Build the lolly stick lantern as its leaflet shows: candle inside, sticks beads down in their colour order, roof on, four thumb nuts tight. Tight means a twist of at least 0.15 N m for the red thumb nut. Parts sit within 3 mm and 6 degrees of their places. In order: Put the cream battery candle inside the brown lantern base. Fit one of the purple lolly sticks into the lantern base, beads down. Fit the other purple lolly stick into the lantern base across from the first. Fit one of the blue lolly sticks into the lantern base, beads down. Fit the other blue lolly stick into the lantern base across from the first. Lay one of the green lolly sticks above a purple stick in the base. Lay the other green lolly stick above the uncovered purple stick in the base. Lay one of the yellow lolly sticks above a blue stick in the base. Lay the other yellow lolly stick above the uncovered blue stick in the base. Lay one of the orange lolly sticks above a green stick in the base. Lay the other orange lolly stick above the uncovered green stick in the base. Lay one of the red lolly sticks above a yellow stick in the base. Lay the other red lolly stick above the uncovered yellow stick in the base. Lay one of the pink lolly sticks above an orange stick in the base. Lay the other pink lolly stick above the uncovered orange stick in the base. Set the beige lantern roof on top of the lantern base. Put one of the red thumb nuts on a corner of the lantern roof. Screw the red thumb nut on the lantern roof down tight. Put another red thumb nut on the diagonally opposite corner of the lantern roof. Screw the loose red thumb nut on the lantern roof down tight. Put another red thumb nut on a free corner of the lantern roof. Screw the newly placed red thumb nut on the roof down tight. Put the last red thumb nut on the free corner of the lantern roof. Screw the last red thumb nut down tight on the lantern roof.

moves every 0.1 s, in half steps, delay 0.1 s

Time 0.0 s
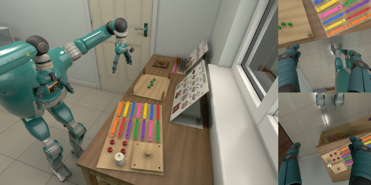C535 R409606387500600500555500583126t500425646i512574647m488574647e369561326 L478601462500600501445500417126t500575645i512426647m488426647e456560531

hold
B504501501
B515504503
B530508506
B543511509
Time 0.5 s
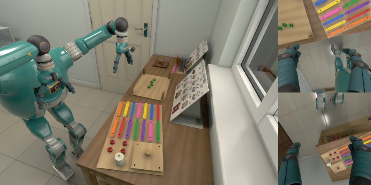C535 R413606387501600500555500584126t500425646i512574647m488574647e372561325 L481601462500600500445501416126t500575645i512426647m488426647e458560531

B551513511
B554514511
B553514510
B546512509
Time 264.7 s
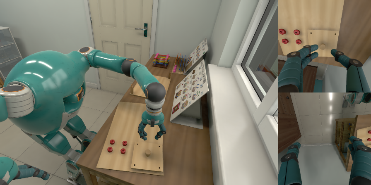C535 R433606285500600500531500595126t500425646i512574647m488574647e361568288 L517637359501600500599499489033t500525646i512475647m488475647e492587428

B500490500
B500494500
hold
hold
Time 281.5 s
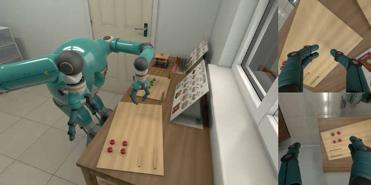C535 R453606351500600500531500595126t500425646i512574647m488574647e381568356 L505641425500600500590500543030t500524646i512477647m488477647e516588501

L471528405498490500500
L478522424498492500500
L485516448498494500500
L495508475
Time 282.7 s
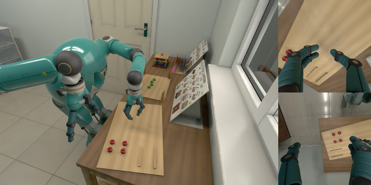C535 R452606349500600500531500595126t500425646i512574647m488574647e381568354 L498647402500600499587500550030t500524646i512477647m488477647e499590478

B500473501
B500469501
B500467501
B500466501
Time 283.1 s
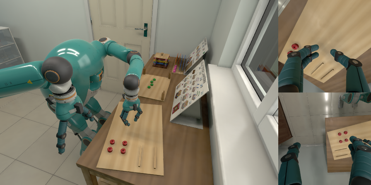C535 R450606339500600500531500595126t500425646i512574647m488574647e378568343 L495647392500600499587500550030t500524646i512477647m488477647e496590467

B499467501
B499470501
B500474501
B500478500
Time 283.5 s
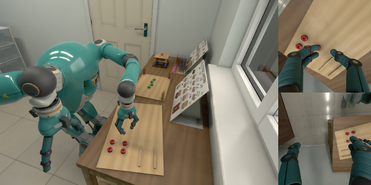C535 R444606324500600500531500595126t500425646i512574647m488574647e373568329 L489647377500600500587500550030t500524646i512477647m488477647e491590454

B500484500
B500491500
hold
L502498502500500500500
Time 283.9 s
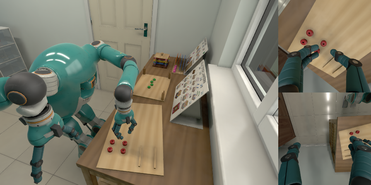C535 R443606318500600500531500595126t500425646i512574647m488574647e371568322 L488647371500600500587500550030t500524646i512477647m488477647e488590447

hold
hold
hold
hold
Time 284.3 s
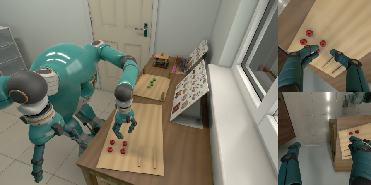C535 R443606318500600500531500595126t500425646i512574647m488574647e371568322 L488647372500600500587500550030t500524646i512477647m488477647e488590447

hold
L498516500
L498532498
L498538498
L498534500
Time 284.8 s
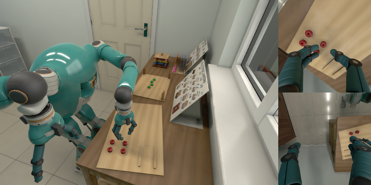C535 R443606318500600500531500595126t500425646i512574647m488574647e371568322 L488649372500600500587500550030t500524646i512477647m488477647e488592446

L498520500
hold
L500502500
hold
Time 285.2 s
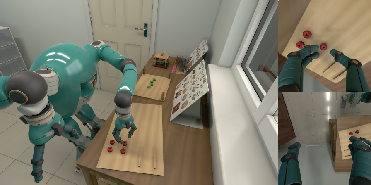C535 R443606318500600500531500595126t500425646i512574647m488574647e371568322 L487655372500600500587500550030t500524646i512477647m488477647e488594446

hold
hold
L498510500
L498522498
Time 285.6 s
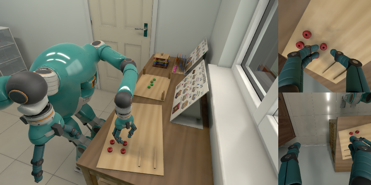C535 R443606318500600500531500595126t500425646i512574647m488574647e371568322 L487655372500600500587500550030t500524646i512477647m488477647e488595446

L498532498
L500536500t500496500i500504500m500504500
L500530500t500495500i500505500m500505500
L500518500t500495500m500505500
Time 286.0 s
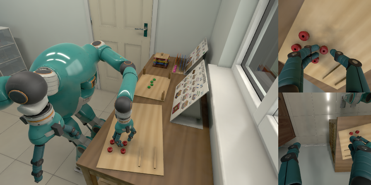C535 R443606318500600500531500595126t500425646i512574647m488574647e371568322 L487662371500600500587500550027t500522646i512478647m488478647e487598446

Lt500495500i500505500m500505500
Lt500497499i500502499m500503499
Lt500491497i500507498m500507498
Lt500488495i500509497m500509497
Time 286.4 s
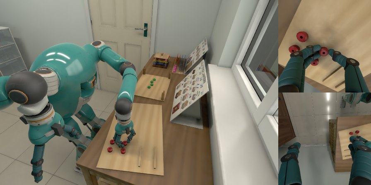C535 R443606318500600500531500595126t500425646i512574647m488574647e371568322 L487663371500600500587500550018t500518645i512483646m488483647e487599446

Lt500489496i500507498
Li500506498
Lt500492497
Lt500493498i500505499
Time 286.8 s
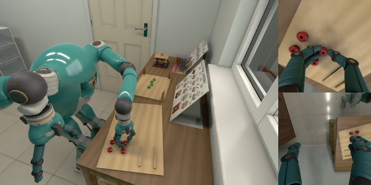C535 R443606318500600500531500595126t500425646i512574647m488574647e371568322 L487663371500600500587500550014t500515644i512485646m488483646e487599446

L500498500t500494498i500504499
L500486500m500507498
L501468504i500503499
L507446518500496500500t500494498m500506498
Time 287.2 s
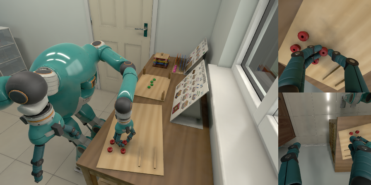C535 R443606318500600500531500595126t500425646i512574647m488574647e371568322 L487661371500600500587500550014t500516645i512485646m488483646e487599446

L514432535500490500500t500495498i500502499
L519430550500484500500
L521434559502482502500
L521434561502482502500
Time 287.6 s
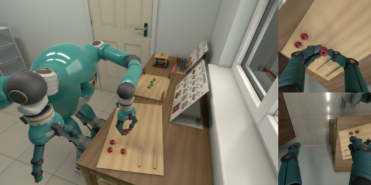C535 R443606318500600500531500595126t500425646i512574647m488574647e371568322 L490647380501600499582500558014t500516645i512485646m488483646e495591453

L520438557500482500500
L516454544500486500500
L511472527502492500500
L506486513502496500500
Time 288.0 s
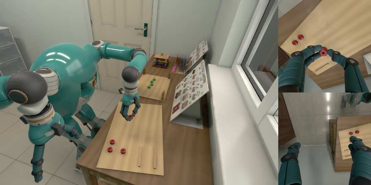C535 R443606318500600500531500595126t500425646i512574647m488574647e371568322 L494635391501600499575500567014t500516645i512485645m488483646e503585465

hold
hold
hold
Lt500496499i500501500m500506498 B500502500
Lt500497499i500500501m500505498 B500507500
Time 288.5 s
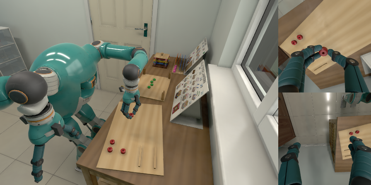C535 R443606318500600500531500595126t500425646i512574647m488574647e371568322 L495634392500600500574500567014t500516645i512485645m488483646e503584466

B500513500
B500520500
Lt500497499m500504499 B499525500
Li500501499 B499529499
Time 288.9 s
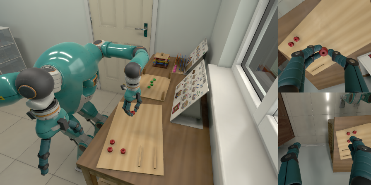C535 R445606324500600500531500595126t500425646i512574647m488574647e373568327 L497634398501600500574500567015t500516645i512484647m488483646e505584471

B499532499
Lt500498499 B500534500
Lt500497499 B500533500
B499531500
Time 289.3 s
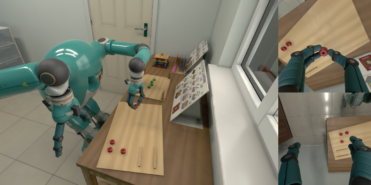C535 R449606338500600500531500595126t500425646i512574647m488574647e376568341 L501634412501600500574500567016t500517645i512484646m488483646e509584484

Lt500495498i500502499m500505498 B499527500
B500523500
B500518499
Lt500494498i500503499m500506498 B500511500
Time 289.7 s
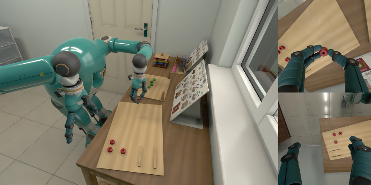C535 R452606349500600500531500595126t500425646i512574647m488574647e380568352 L504634423500600500574500567015t500516645i512484646m488483646e512584496

Li500504499m500507498
Lt500493498
hold
hold
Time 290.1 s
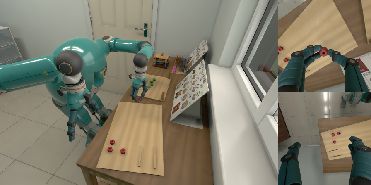C535 R453606351500600500531500595126t500425646i512574647m488574647e381568355 L505634424500600500574500567015t500516645i512485646m488484646e513584498

hold
hold
Lt500495498i500503499m500506498
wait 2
L507500518500494500500i500502499
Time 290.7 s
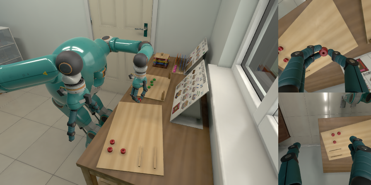C535 R453606351500600500531500595126t500425646i512574647m488574647e381568355 L505634424500600500574500567015t500516645i512485646m488484646e513584498

L515500539500488500500
L526500568500486500500
L534498588500486500500
L536498599500488500500
